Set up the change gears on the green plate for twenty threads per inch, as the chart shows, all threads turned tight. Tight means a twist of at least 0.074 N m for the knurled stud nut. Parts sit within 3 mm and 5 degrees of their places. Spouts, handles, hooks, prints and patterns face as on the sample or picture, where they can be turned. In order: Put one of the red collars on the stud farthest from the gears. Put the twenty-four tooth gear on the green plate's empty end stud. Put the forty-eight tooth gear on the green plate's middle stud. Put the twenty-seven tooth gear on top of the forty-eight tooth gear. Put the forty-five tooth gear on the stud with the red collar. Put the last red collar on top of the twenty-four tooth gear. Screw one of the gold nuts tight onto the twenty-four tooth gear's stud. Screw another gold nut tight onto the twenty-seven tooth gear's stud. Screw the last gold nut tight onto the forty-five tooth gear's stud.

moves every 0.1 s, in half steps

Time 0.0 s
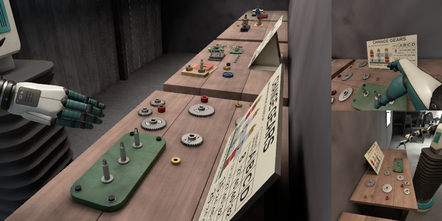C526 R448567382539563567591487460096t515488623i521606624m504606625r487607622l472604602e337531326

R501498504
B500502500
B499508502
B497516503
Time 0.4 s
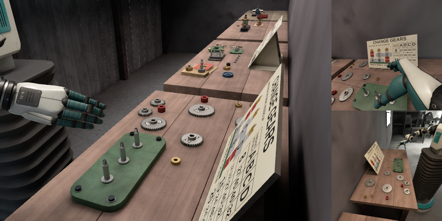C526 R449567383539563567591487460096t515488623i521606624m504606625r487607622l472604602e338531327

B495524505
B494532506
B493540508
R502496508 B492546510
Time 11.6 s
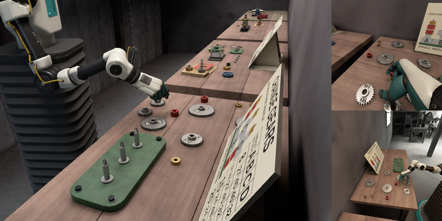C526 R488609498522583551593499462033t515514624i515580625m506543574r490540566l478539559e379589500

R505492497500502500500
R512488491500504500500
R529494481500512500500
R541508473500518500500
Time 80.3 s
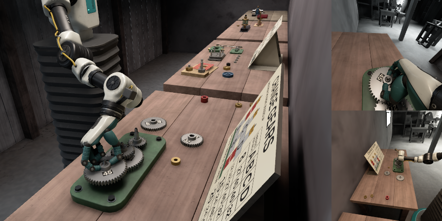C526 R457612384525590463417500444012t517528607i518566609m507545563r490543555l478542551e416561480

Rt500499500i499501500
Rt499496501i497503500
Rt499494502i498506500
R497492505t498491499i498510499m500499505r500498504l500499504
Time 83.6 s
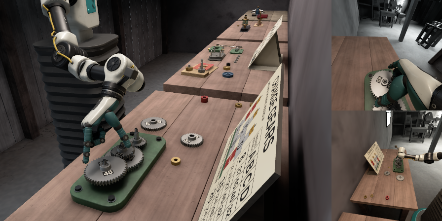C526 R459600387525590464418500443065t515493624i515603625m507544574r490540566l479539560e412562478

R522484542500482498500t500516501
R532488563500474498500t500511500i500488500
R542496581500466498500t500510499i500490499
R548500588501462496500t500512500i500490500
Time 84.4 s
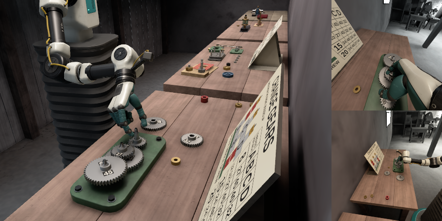C526 R476600418542588480452503412030t515516624i515578625m507544574r490540566l479539560e398574486

R553506591500458498500t500499500i500498500
R555504592501458496500t501507499i501491499m500500499r500500499l500500499
R555504592501458496500t500500499i500499500m499500500r499500500l500501500
R553506591501458496500t500508499i500492499m500500499r500500499l500500499
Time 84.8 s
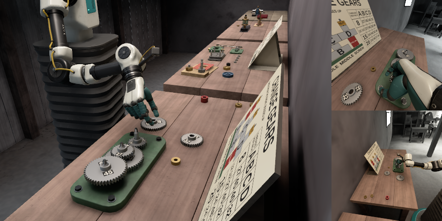C526 R487601435548587493478504402025t515519624i516573625m506544574r490540566l479539559e397579494

R553506591499458496500t499498500i499504500m500500501r500500501l500500501
R555506590501458496500t500499501
R555504590501458496500
R555504590501458496500
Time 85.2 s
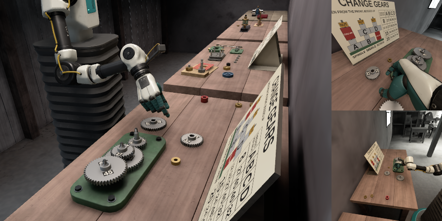C526 R496603451550587505503504400027t515518624i515576625m506543574r490540566l479539560e400584503

R555506592499458496500
R555506592499460496500
R555506592499458496500
R555504590501458496500
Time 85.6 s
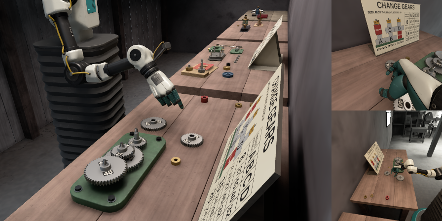C526 R508604471548585520534503406027t515518625i515576625m506544574r490540566l479539560e404587514

R557504590502458498500
R557504590502460498500
R557506590499460496500
R555506590499460496500
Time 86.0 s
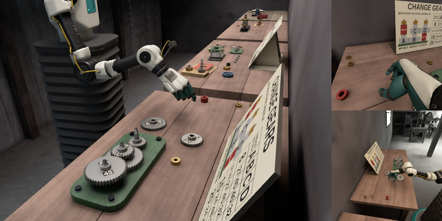C526 R519606489542584533558502419027t515518625i515576625m506544574r490540566l479539560e412587523

R555506590501458496500
R555504592501458496500
R555506590501458496500
R555510592499460496500
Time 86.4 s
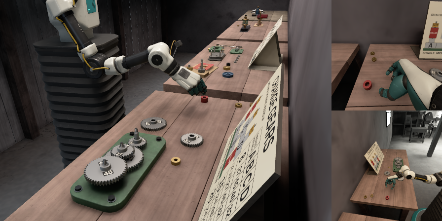C526 R530608507534583544579501438027t515518625i515576625m506544574r490540566l479539560e420585530

R551518583499464496500
R542528571500470498500
R529532547500478498500
R514528526
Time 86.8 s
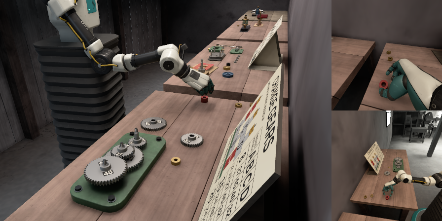C526 R537614520526583549589500454027t515518625i515576625m506544574r490540566l479539560e427581534

R502516508500496498500
hold
R498498502500500500500
hold
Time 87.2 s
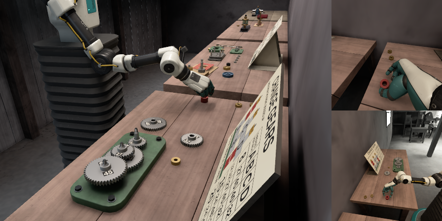C526 R537615520526583550589499455027t515518625i515576625m506544574r490540566l479539560e427581534

hold
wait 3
R496498501
hold
R498498500
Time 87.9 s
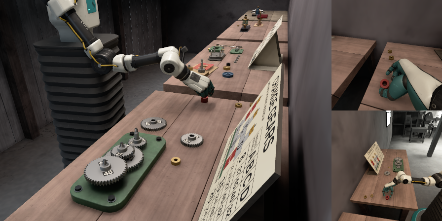C526 R537616520526583550589500454027t515518625i515576625m506544574r490540566l479539560e427581534

hold
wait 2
R500504502
R500514502
R500522502
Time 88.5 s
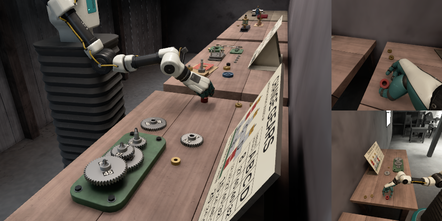C526 R537616520526583550589500454027t515518625i515576625m506544574r490540566l479539560e428581534

R500522502
R498520502
R498514502500500500500
R498508502
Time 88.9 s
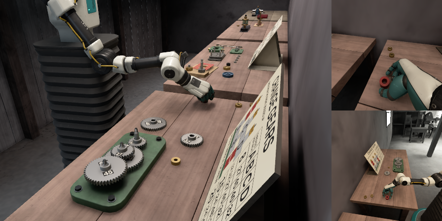C526 R538622520526583550589500454027t515518625i515576625m506544574r490540566l479539560e428581534

hold
R498496502500500500500
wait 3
Rt500506500i500496501
hold
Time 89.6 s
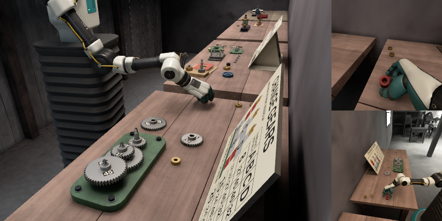C526 R538622520525583550589500455026t515519625i515576625m506544574r490540566l479539560e428581534

Rt500506500i500495500
Rt500505500i500493500
Rt500505500i500493500
Rt500505500i500494500
